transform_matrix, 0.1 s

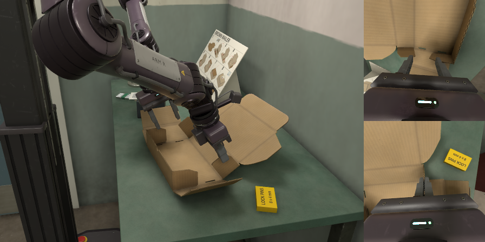R 406 -160 75, 40 9 -91, 23 -97 0, 2. L 278 59 84, 34 8 -94, -91 -22 -35, 59. Base. Camera 203 -883 532, 12 90 -43, 99 -13 1
right matrix: 0.887 0.229 0.400 0.406 0.211 -0.973 0.090 -0.160 0.410 0.005 -0.912 0.075; gripper: 0.002
left matrix: 0.232 -0.912 0.339 0.278 -0.973 -0.217 0.082 0.059 -0.001 -0.348 -0.937 0.084; gripper: 0.059
base: 0.000 0.000 0.000

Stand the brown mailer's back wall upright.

right matrix: 0.813 0.229 0.535 0.394 0.190 -0.973 0.128 -0.163 0.550 -0.002 -0.835 0.074; gripper: 0.000
left matrix: 0.233 -0.912 0.338 0.275 -0.973 -0.218 0.081 0.060 0.000 -0.347 -0.938 0.079; gripper: 0.060
